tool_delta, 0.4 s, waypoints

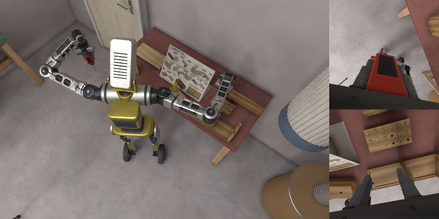R 373 1342 763, 0 100 0, 77 0 -64, 50. L -535 1187 964, 1 100 -1, 99 0 17, 42. Base. Camera 1580, -2 90 43, 100 2 0

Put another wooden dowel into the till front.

R498501500500500500500 L500501499500500500490 B511500515
